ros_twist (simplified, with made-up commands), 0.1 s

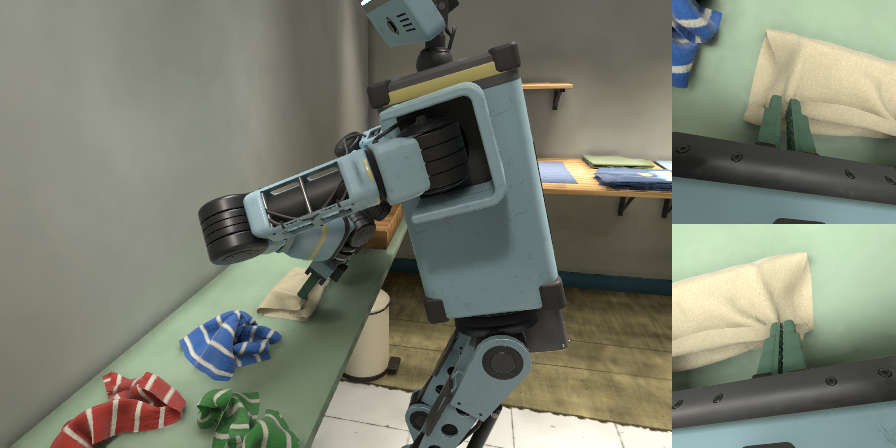R 321 -98 50, 58 2 -81, 0 -100 -2, 2. L 324 69 53, 58 -1 -81, -1 -100 0, 8. Base. Camera -40 988 548, 28 -90 -32, -96 -28 -3

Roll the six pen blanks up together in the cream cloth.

right_twist: {linear: {x: -0.038, y: -0.001, z: -0.006}, angular: {x: -0.01, y: 0.19, z: 0.01}}
right_gripper: {position: 0.000}
left_twist: {linear: {x: -0.037, y: 0.002, z: 0.008}, angular: {x: 0.00, y: 0.09, z: -0.01}}
left_gripper: {position: 0.007}
cmd_vel: {linear: {x: 0.000, y: 0.000}, angular: {z: 0.00}}
